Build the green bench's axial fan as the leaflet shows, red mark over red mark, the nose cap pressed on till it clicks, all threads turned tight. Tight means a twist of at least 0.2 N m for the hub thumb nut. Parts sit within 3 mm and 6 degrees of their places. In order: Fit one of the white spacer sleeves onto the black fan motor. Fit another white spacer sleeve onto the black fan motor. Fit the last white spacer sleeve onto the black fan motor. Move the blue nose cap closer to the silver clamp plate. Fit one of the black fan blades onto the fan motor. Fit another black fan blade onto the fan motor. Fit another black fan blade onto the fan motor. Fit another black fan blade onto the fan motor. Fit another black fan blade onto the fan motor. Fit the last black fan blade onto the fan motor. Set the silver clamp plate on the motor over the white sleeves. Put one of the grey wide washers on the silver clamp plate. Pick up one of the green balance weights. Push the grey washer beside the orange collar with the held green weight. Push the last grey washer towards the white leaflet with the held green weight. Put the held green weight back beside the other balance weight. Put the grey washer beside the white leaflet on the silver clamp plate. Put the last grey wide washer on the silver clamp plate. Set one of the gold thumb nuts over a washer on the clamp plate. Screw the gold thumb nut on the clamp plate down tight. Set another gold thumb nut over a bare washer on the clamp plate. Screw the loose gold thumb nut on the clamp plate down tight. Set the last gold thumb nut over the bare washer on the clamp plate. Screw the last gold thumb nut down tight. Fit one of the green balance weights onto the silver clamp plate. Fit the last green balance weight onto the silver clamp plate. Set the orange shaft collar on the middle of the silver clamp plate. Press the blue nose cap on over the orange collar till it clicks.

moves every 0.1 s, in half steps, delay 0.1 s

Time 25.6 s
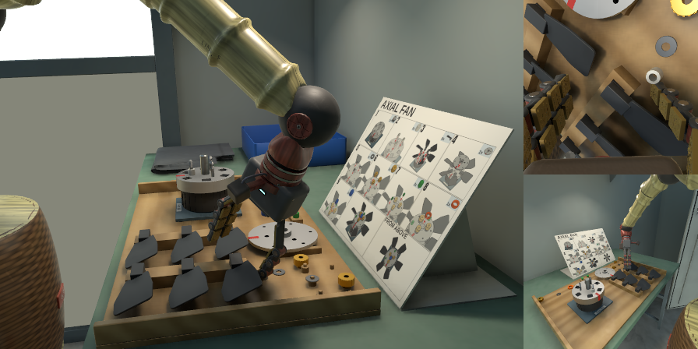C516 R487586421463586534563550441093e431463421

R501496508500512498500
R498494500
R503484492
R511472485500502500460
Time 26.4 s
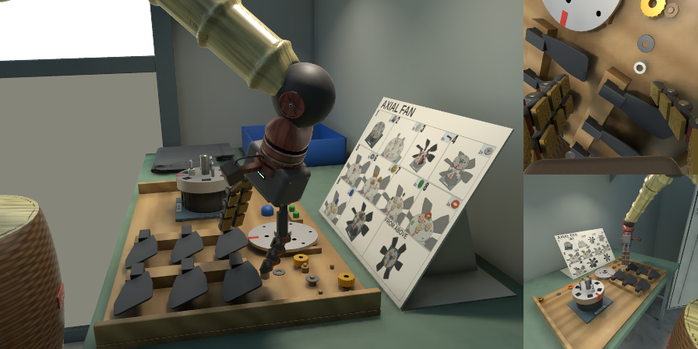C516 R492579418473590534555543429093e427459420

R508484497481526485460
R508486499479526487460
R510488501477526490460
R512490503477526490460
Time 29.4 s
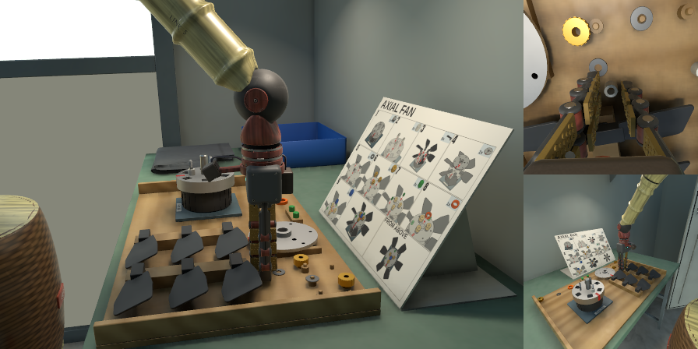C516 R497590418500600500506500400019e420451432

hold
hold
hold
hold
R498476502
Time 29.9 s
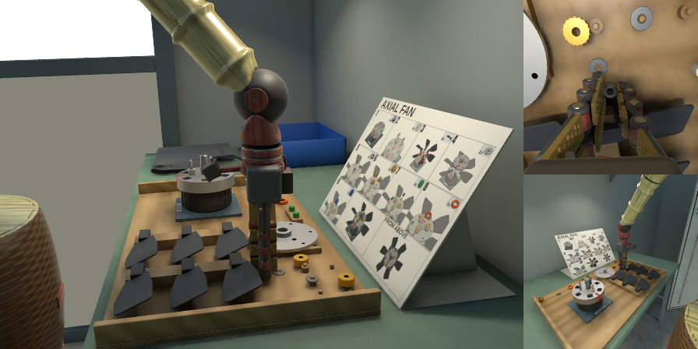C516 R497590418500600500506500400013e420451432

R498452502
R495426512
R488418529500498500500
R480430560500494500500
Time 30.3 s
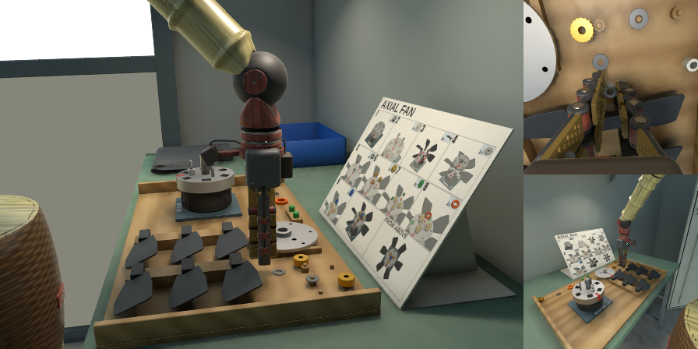C516 R497579420500600500507500400013e413444434

R470452588500492500500
R465468603498490500500
R463468605500488500500
R463468603502488502500
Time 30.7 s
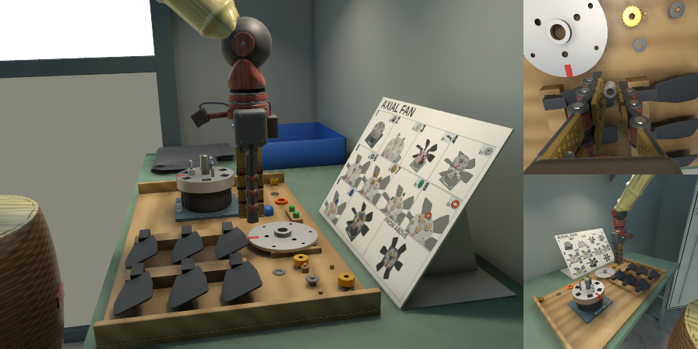C516 R492570436501600499512499401013e406439441

R465466601502488502500
R465468601500488500500
R465466603502488500500
R463468603502488502500
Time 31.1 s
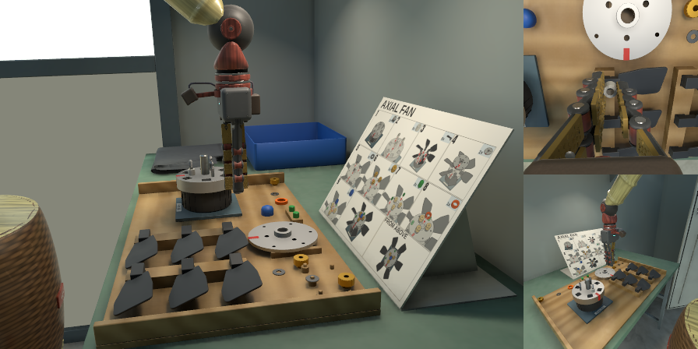C516 R484564458501600499521499402013e398434450

R465468601502488502500
R467468601502486502500
R467468601502488500500
R465472603502488500500
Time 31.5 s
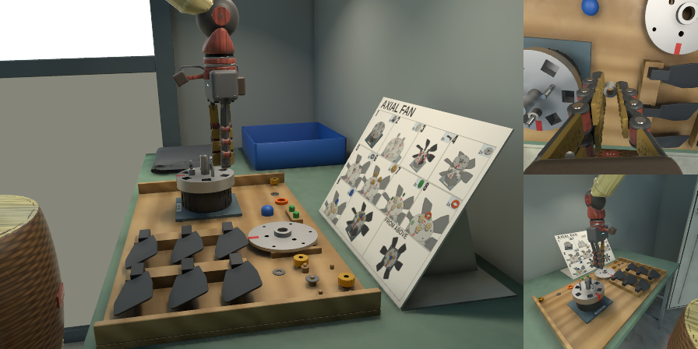C516 R477557481500600499530499405013e391432457

R465476603502490500500
R467484599502490502500
R470494590502492502500
R478512562502494500500
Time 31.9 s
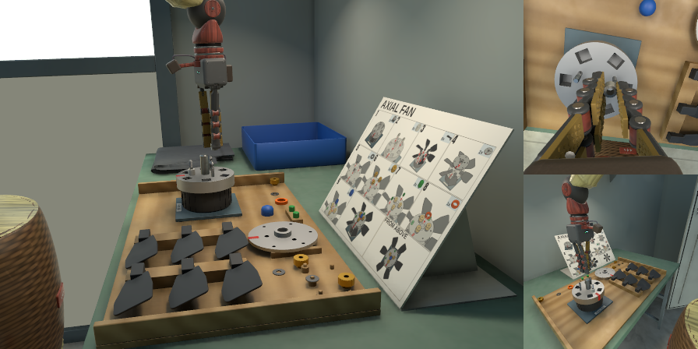C516 R469553506500600499538499408013e387431465

R488524531
R495518508
R500504500
hold
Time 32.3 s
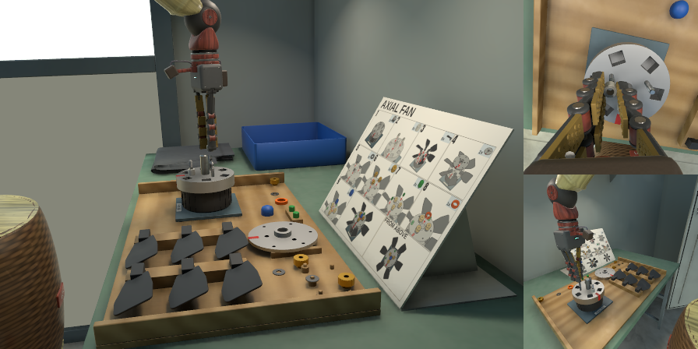C516 R467557512500600499540499408013e388432468

hold
R498498498
hold
R498498496
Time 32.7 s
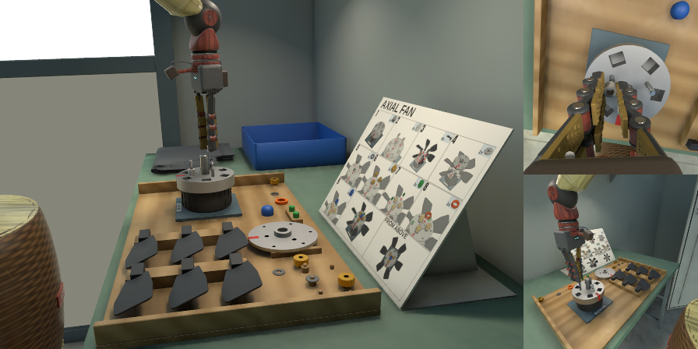C516 R467557512500600500540500408013e389432468

R500496494
hold
R498496496
hold
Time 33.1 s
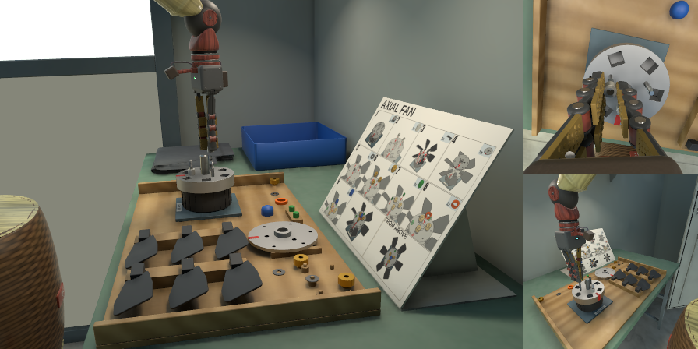C516 R467557512500600500540500408013e389432467

hold
R498500498
R498504498
R498508496
R498508496
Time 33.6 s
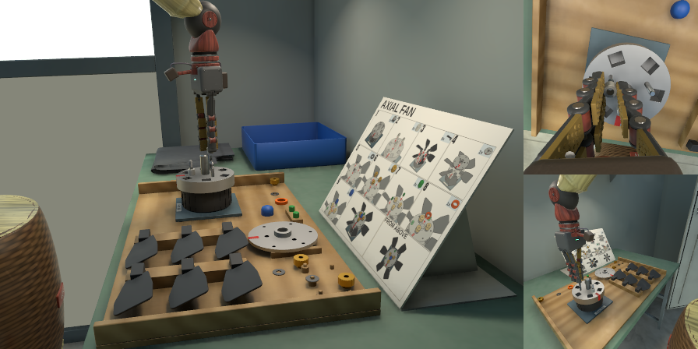C516 R467558512500600500540500408013e389433468

R498508496
R498508496
R498508498
R498508498
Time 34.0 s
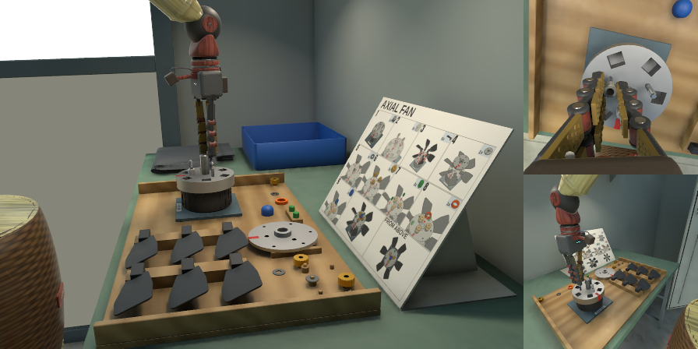C516 R467560512500600500540500408013e390433468

R498508498
R498508496
R500508498
R500508498
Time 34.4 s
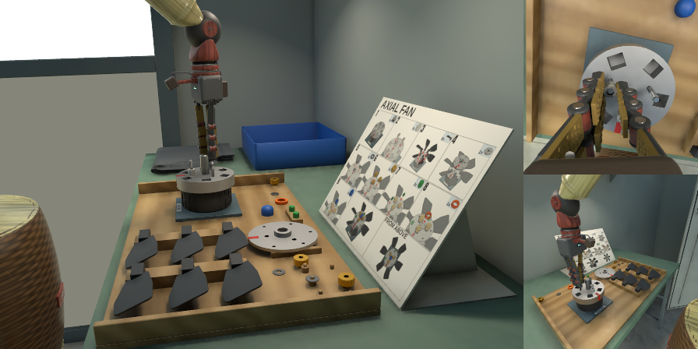C516 R467563512500600500540500408013e391434469

R498508498
R498508498
R498508498
R500508498
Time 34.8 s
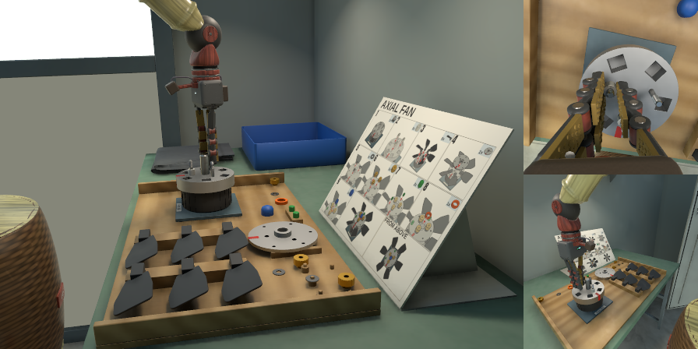C516 R467565512500600500540500408013e392435469

R500508496
R498508496
R498508498
R498506498
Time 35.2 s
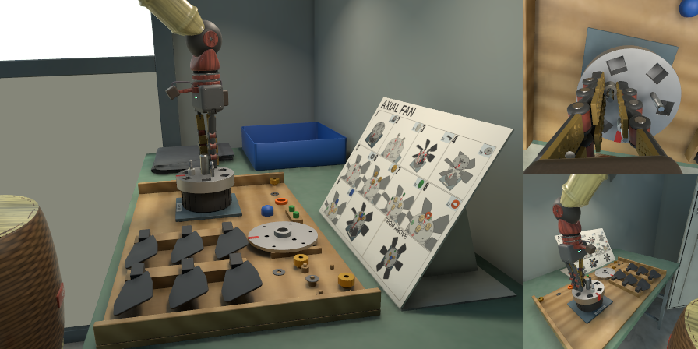C516 R467568512500600500540500408013e393436470

hold
R498502498
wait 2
R500498498
hold
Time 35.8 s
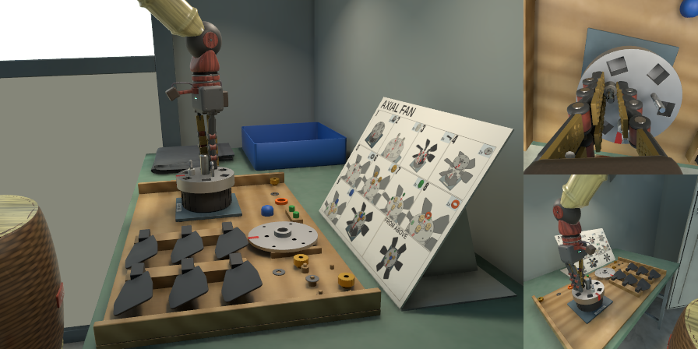C516 R467568512501600500540500408013e393436470

hold
hold
R498496498
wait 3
R498496498500500500509
hold
hold
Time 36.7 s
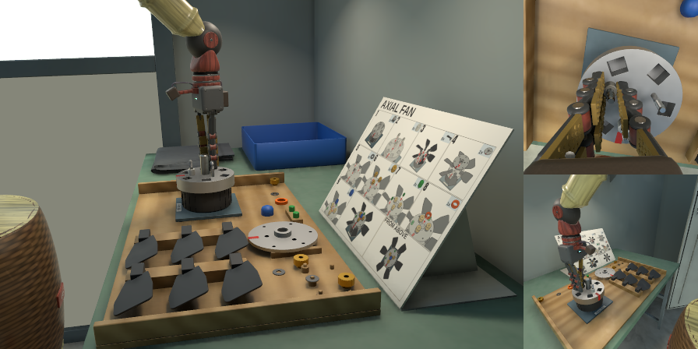C516 R467568512500600500540499408013e393436470

hold
hold
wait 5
R500496496
hold
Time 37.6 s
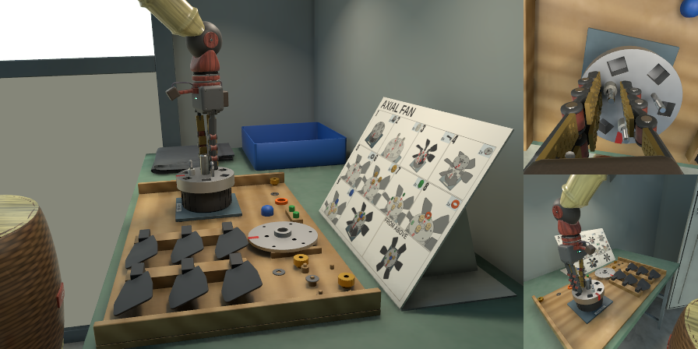C516 R467568512500600500540499408023e393436470

hold
R498480498
R498460498
R498430498
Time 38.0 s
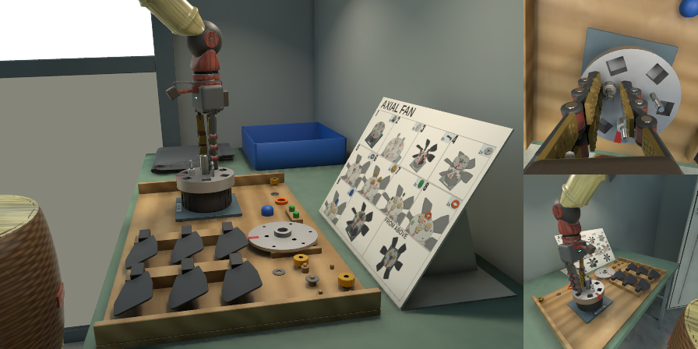C516 R467567512500600500540499408023e393435470

R499414492500502500540
R507430463500518500540
R517464431500536502540
R526496408500550502540
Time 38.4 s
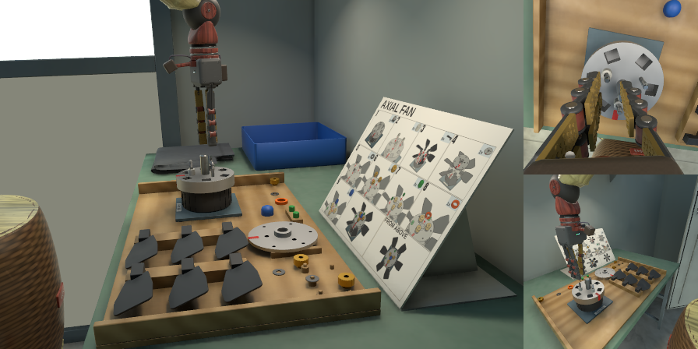C516 R468551507501600500532500405023e386430463

R529510400500560500540
R527516398500564500540
R527516400498568500535
R527518398498572500500
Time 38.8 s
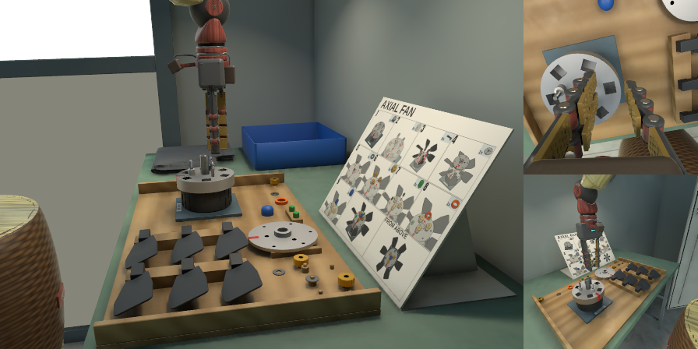C516 R473553488500600501494501400037e388430458

R527518398498576498500
R527518398498578498500
R527518398498580500500
R527518398498582500500
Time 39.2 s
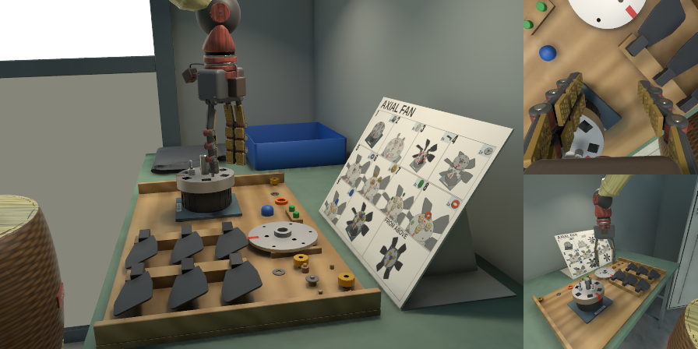C516 R480558464500600501435501424064e394432450

R529518398496582498500
R529516398496582498500
R527516398498582500500
R527518398498582500500
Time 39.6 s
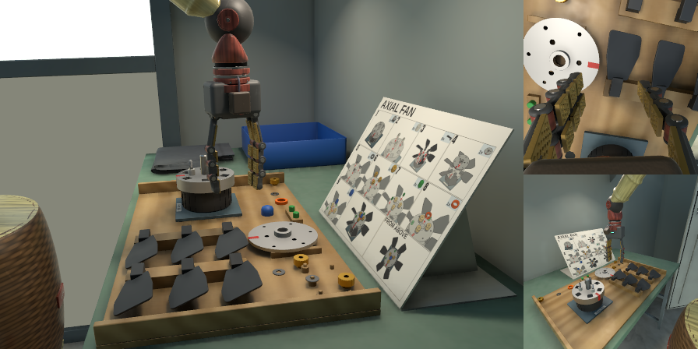C516 R487562442500600500403500476064e400435442

R529518400498582498500
R529518400498580498500
R527516400498576498500
R527518400496574500500
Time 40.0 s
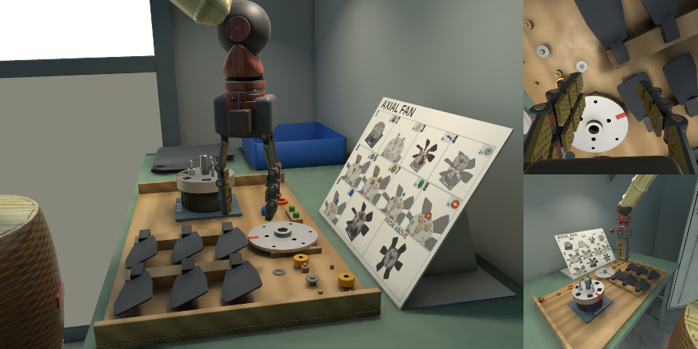C516 R492566422500600501404499529064e406439436

R529516400496572500500
R529518400498568498500
R527518402498562498500
R526520408498556498500
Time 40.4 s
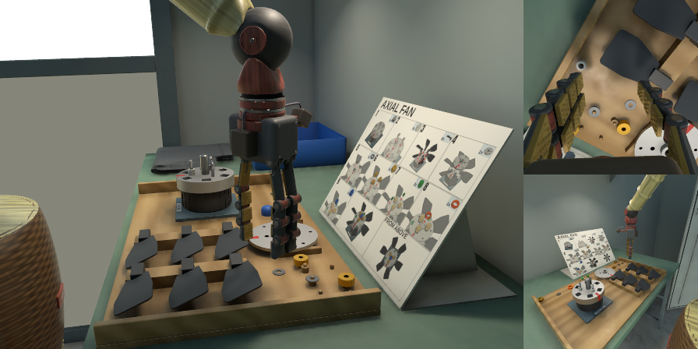C516 R499571397500600501437499578064e415447423

R522524418496548498500
R512530449498530500500
R505532482498514500500
R500518500
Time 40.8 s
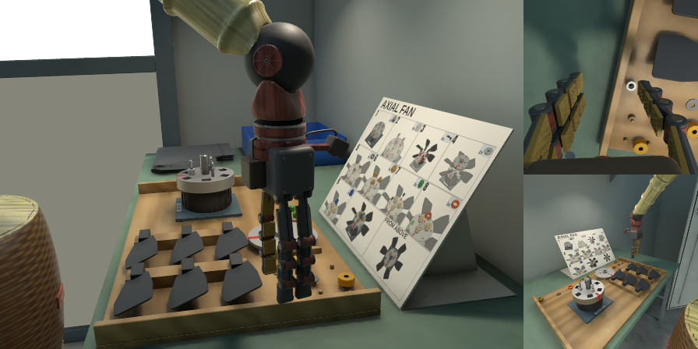C516 R503577383499600501462499592064e420453416

R498504504498500498500
hold
hold
hold
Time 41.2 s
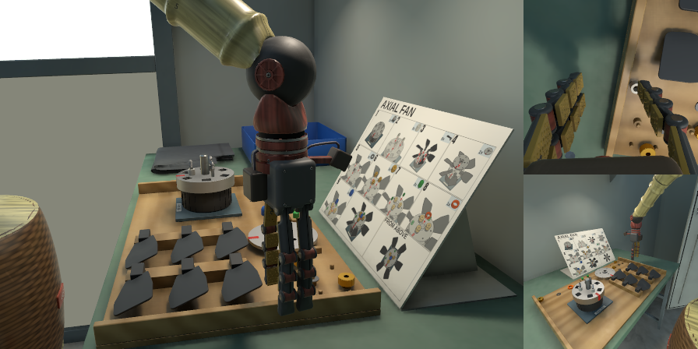C516 R503579383500600500463500593064e420454416

hold
R498496504
R496496506
hold
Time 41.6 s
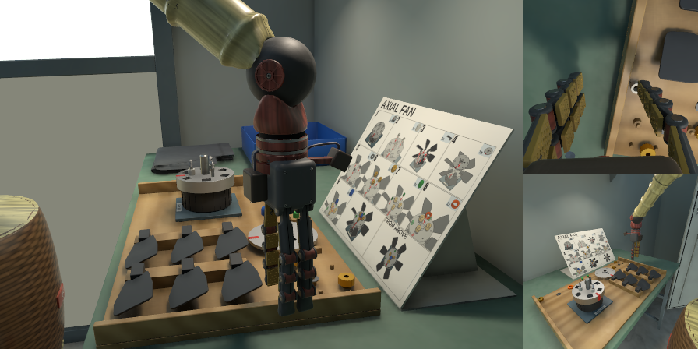C516 R504580383500600500463500593064e421454416

hold
hold
R496508498
R494522496
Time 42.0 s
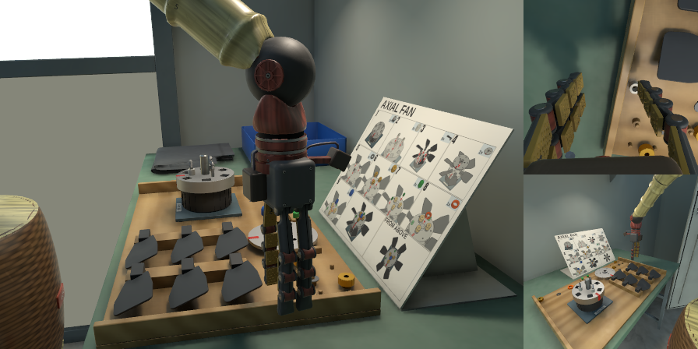C516 R503580383500600500463500593064e420454416

R494534496
R496536500
R498532502
R498524502
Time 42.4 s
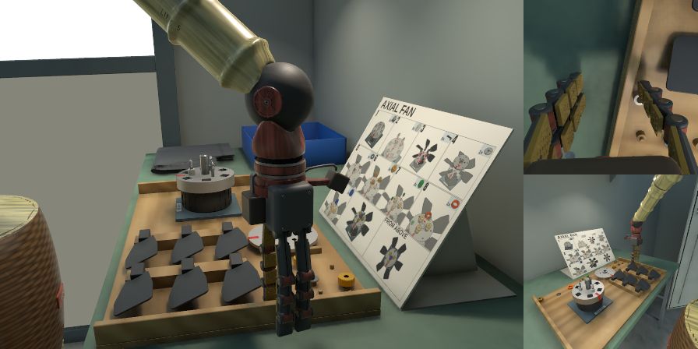C516 R503589383500600500463500593064e423458415

R504512504
R511500507500498498500
R515496507500488498500
R514496505500478500500
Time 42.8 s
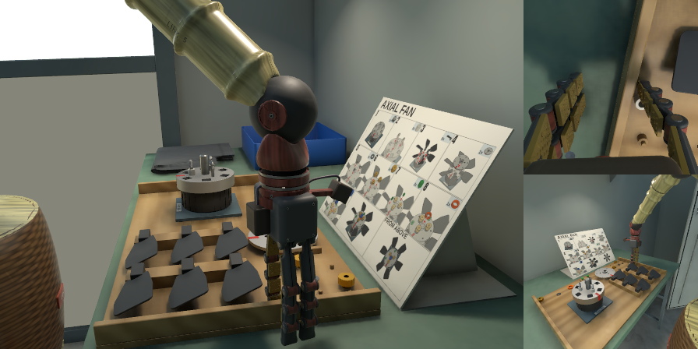C516 R505591383500600500460500592064e425460415

R514496505500472500500
R517496507500472500500
R519496511500472500500
R521496513500474500500
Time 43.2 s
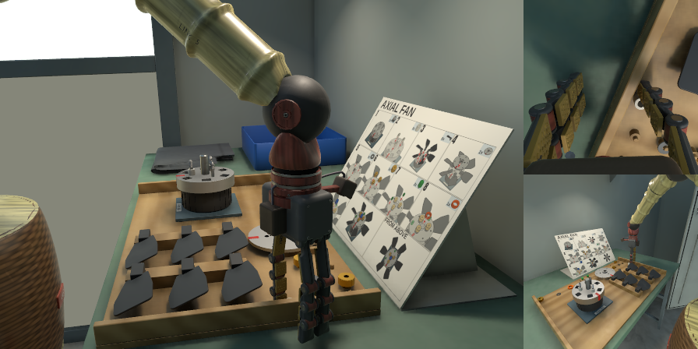C516 R509591385500600500442500581064e428462415

R519496515500478500500
R515496513500484498500
R507496508
R498496502
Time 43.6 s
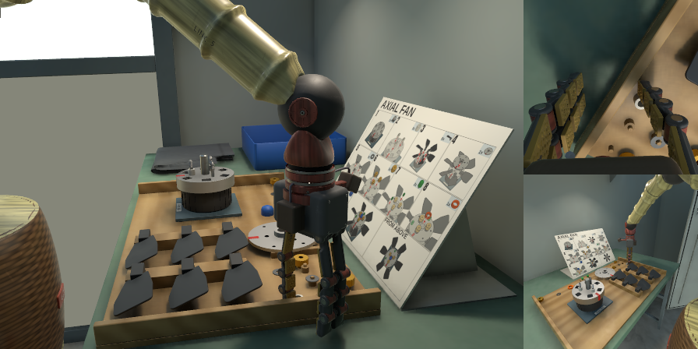C516 R513591387500600500432500573064e429463417

hold
hold
hold
R498480500
R496462502500496500464
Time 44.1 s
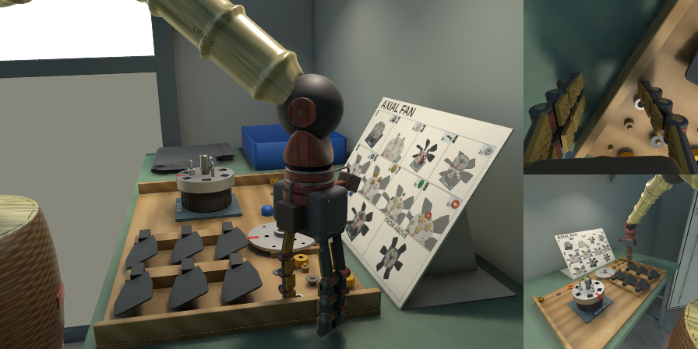C516 R513591387500600500432500574064e429463417

R496446504500482500500
R495444510500464500500
R495456516500440500500
R492474523500424500500
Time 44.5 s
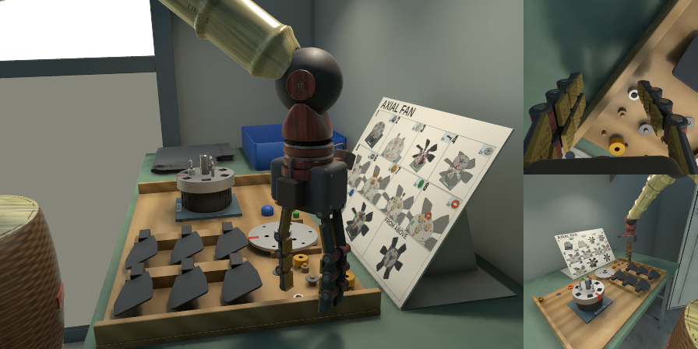C516 R512580388501600500419501559060e425457419

R490486525500418502500
R490488527500416502500
R490492527500414500500
R490498527502420500500
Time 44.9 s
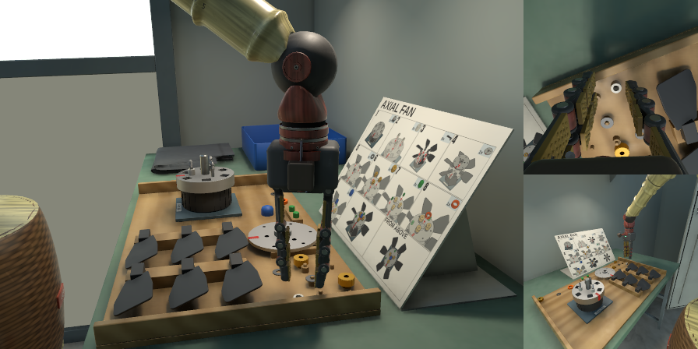C516 R511578393500600500400500509030e424455421

R491512519502446500500
R497522508500474500500
R498518504500490500500
R498504502
